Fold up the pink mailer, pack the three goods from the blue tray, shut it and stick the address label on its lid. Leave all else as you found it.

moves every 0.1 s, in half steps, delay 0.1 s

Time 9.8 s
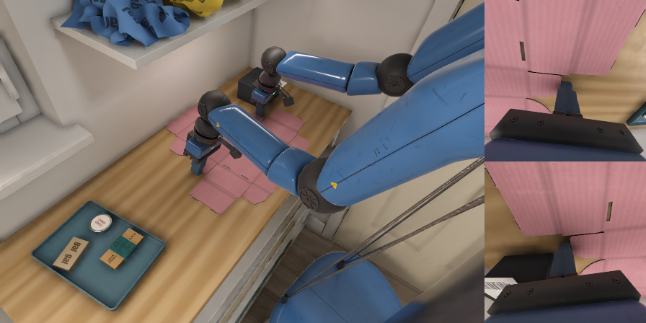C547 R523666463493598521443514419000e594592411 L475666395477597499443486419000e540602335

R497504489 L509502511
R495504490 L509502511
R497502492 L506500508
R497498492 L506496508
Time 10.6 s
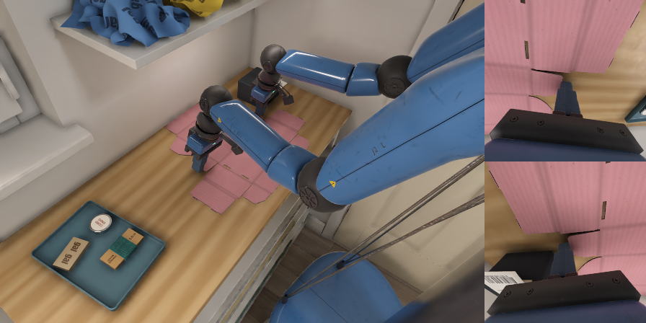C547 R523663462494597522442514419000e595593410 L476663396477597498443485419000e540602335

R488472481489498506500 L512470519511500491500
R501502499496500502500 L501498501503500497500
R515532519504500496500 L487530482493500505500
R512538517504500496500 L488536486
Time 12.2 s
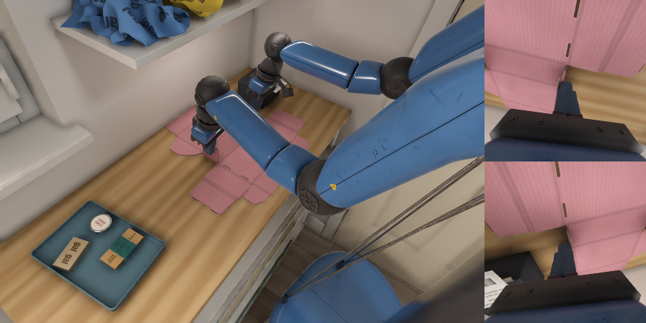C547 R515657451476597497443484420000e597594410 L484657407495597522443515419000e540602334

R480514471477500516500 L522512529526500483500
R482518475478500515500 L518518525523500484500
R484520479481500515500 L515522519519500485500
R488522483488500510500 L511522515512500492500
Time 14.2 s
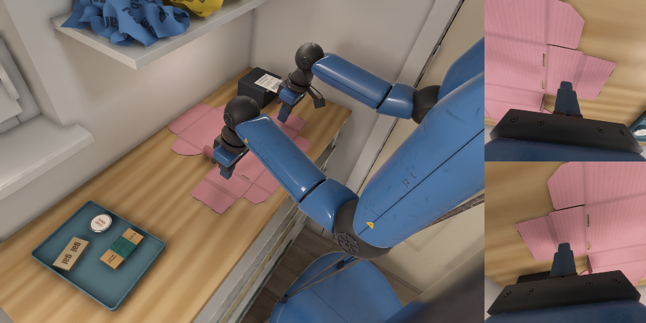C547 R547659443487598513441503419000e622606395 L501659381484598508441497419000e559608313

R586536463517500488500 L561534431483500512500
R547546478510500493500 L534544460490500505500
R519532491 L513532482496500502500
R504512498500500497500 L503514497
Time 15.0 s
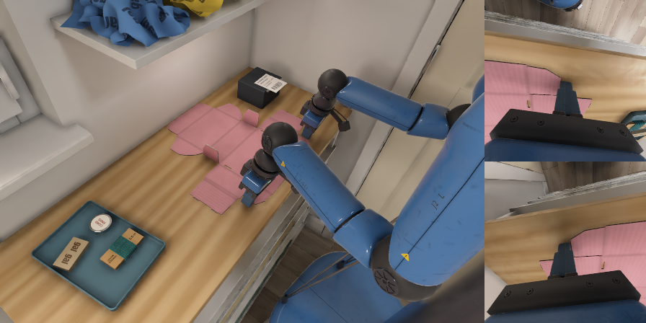C547 R560666437494598521442514420000e634608388 L511666370477597499442486420000e566607302

R491502492
R491502495499498501500 L503500508
R491498495 L503496508501500499500
R491490495 L502490507
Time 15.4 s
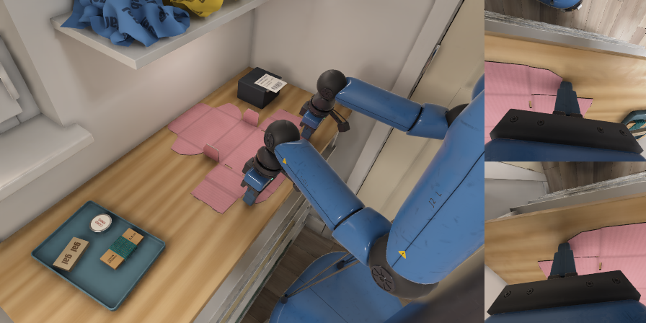C547 R559666437495597522443515420000e633608388 L512666371477597498442484420000e565608303

R493480493497500503500 L503478508503500497500
R493472490496500504500 L506470511504500496500
R488468483490500507500 L512466519510500493500
R487472482488500508500 L512470519512500492500
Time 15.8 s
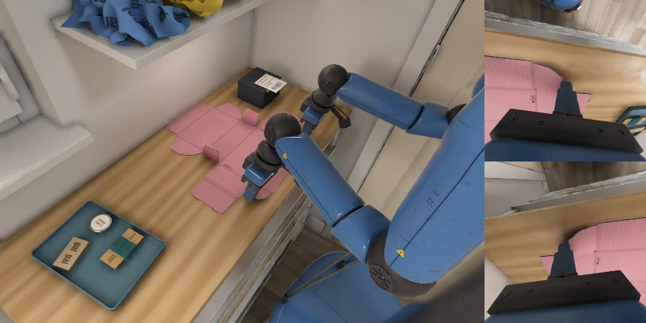C547 R559661436494598521442513419000e634608388 L512661372478597499442486419000e565608303

R499500501497500503500 L499500501503502497500
R512530519506500497500 L487530482494502503500
R511534515504500496500 L488534486494500503500
R500524503 L497524497
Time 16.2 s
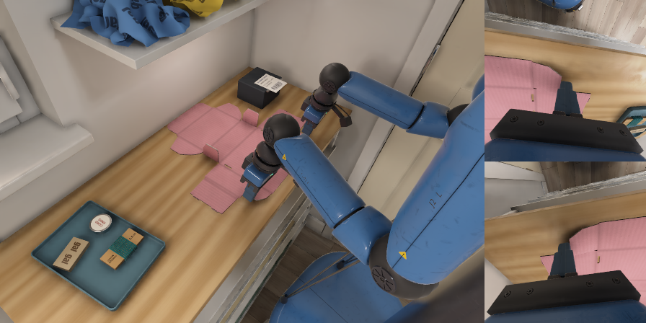C547 R560663438494598521442513419000e634608388 L511663371478598499442486420000e566608303

R495510493 L503510506
R494498489499500501500 L509498508503500500500
R491484486496500504500 L510484512506500497500
R487474482490500507500 L513474518510500493500
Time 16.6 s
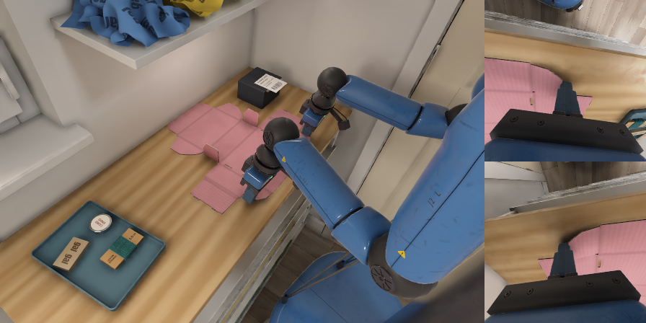C547 R559664436493598520442513419000e634608388 L512663372478598500442487419000e565607303

R481470474485500511500 L518470525512502490500
R478472468483500512500 L522472532517502488500
R473482464481500515500 L526480537521502484500
R472490463477500516500 L528490540523502481500
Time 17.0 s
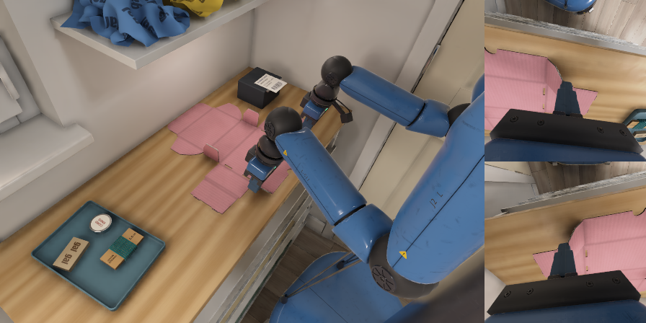C547 R555657430485598509442499419000e633608388 L516657377486598511442501419000e565608303

R472494466475500518500 L526494537525500482500
R476498467474500519500 L524500533525500482500
R480506468474500519500 L522508529525500482500
R480512471475500518500 L521514527525500482500
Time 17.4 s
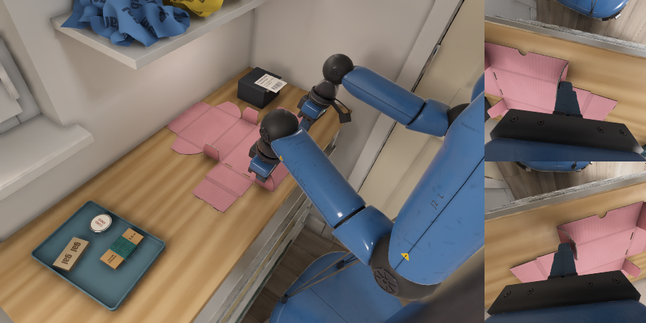C547 R549657423472595490444475421000e634608388 L521657385500596529443524421000e567607302

R482518475478500515500 L518518525523500484500
R484522479481500515500 L514522521521500486500
R488524483489500509500 L512524517512500492500
R492522488 L509520511
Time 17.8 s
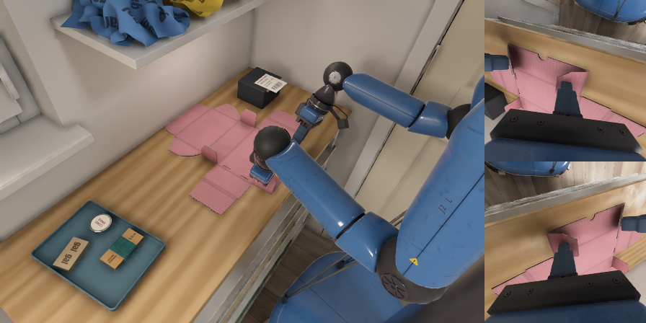C547 R546661419463590478447460426000e634608388 L525661389509590542446540426000e568607301

R497512492 L506512505
hold
hold
R500500500
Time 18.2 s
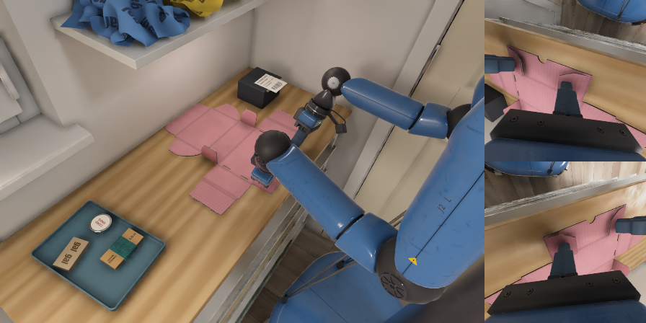C547 R545664418462590478447460426000e635608388 L526664390509590543447540426000e568607301

hold
hold
R500476508504498496500 L493476490493498505500
R505454518514496491500 L484454479486498509500
R517456532523498484500 L476454467477498516500
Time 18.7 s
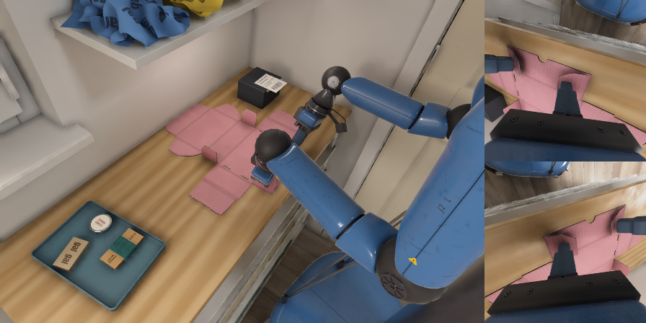C547 R545660419465591480447463424000e634608388 L524660389506592539446536424000e568607301

R529470548530500479500 L464468453470498521500
R533490577523500484500 L441490443475500515500
R531512599514500488500 L417512440483500509500
R519522612512500487500 L400520446483500509500
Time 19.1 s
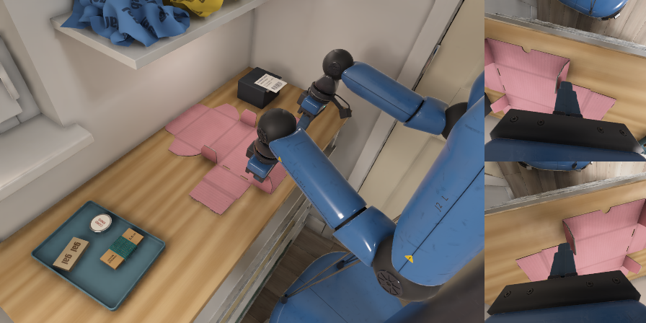C547 R552655433477597497444484419000e630607391 L514655378495597523443516419000e567608304

R506522617515500484500 L392522455481500509500
R499520619518500484500 L387522458479500511500
R497522612516500485500 L392522460479500511500
R500534579512500490500 L425532472485500508500
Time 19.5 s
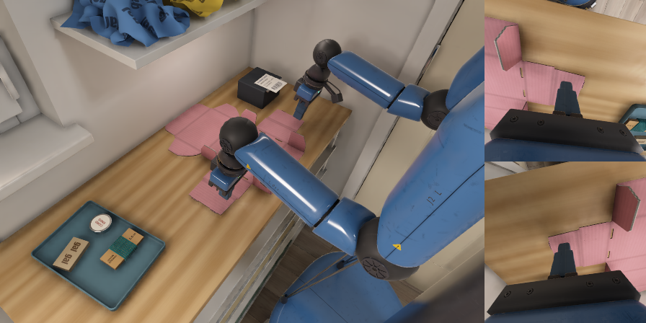C547 R553660455486599506443497418000e622605399 L493659369489599511443503418000e560608311

R502542542507500495500 L460542485493500505500
R502528515 L486530492497500503500
hold
R500504500
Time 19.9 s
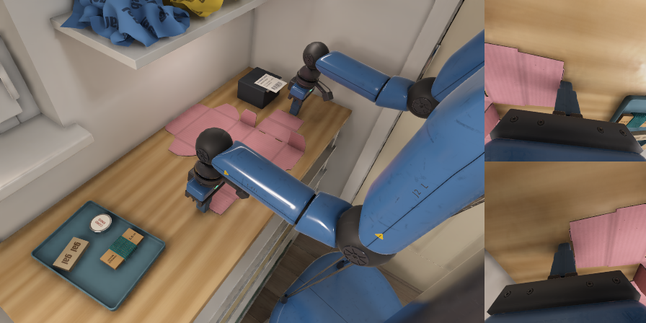C547 R553667467491599511443504418000e617603405 L482667365486599504443495418000e555607315

hold
hold
hold
R495504493 L500502508
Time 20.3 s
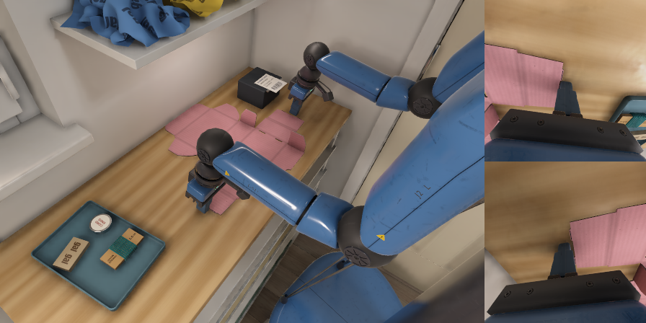C547 R553667467491599512443505418000e617603405 L482666364485599503443494418000e555607314

R491504489 L502504513
R491504489 L503504511
R493502493 L502502507
R496496496 L499496504
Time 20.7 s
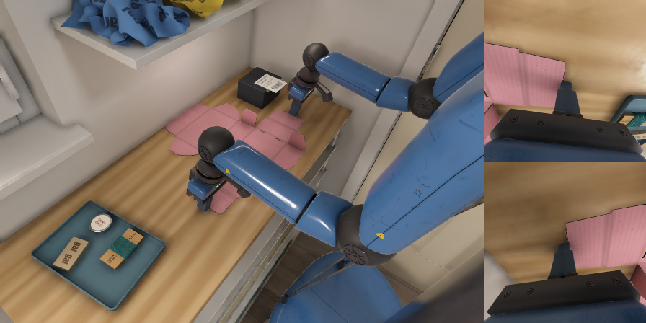C547 R553666466491599512443505418000e616603405 L483666366485599503443494418000e555607315

R496488496 L500488506
R494474492 L503474506
R492464488 L509462508
R486456479 L515456516
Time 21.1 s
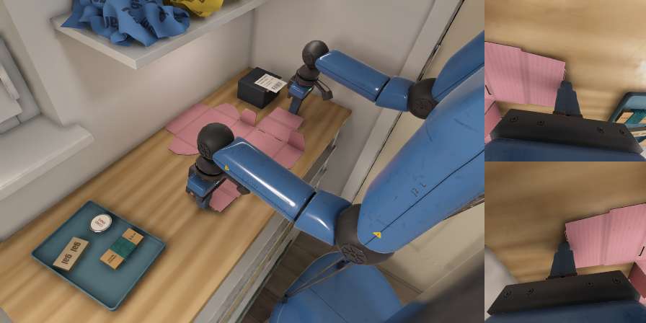C547 R552663465492599512443505418000e617603404 L483663366485599503443494418000e554607315

R486460476 L515462519
R500502500 L499502499
R516544523 L482542475
R514548521 L486548479
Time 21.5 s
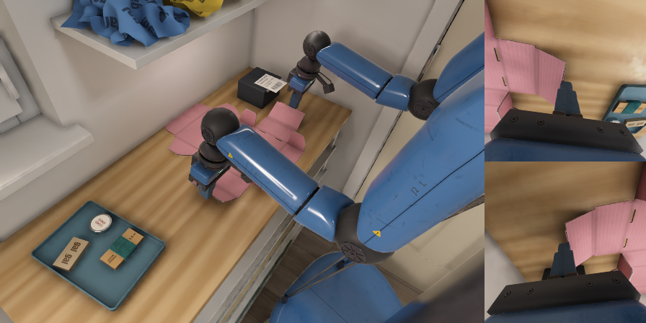C547 R552660465492599512443505418000e617603405 L483660367485599503443494418000e554607315

R502532504500500500500 L497532494
R495512493 L504512504
R495496487 L509496508
R492476485 L510478512
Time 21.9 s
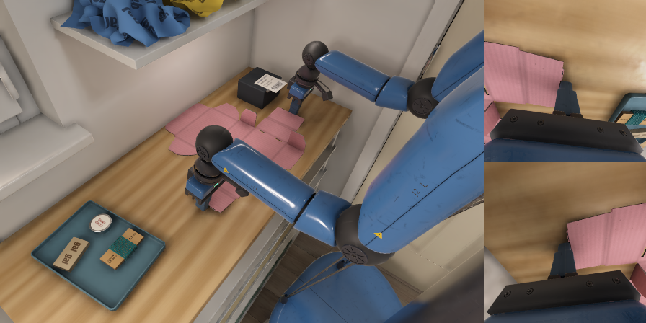C547 R552665466492599512443505418000e616603405 L482665366485599503443494418000e555607315

R485458478 L515458522501500499500
R474438463493500505500 L524438536507500495500
R465426449486500509500 L535426551514500491500
R461432442483498512500 L541430559517500488500
